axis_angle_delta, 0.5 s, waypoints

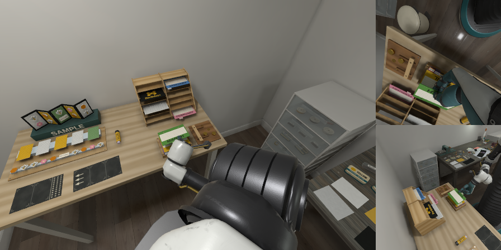R 332 -416 103, 72 -66 -24, -20 14 -97, 0, tips 15 41 124, 23 53 125, 6 54 125, -10 43 56, -22 42 51. Base. Head -55 48. Camera 35 -69 710, 39 -55 -74, -82 -58 0

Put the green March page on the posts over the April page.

position: -0.1 -0.1 -1.1; rotation: 0.69 -0.72 -0.02 1.8; thumb: 0.2 1.4 -0.5; index: -0.1 -0.6 -0.2; middle: 0.0 -0.5 -0.2; ring: 0.0 0.0 0.0; little: 0.1 -0.1 0.0
base: 0.0 0.0 0.0
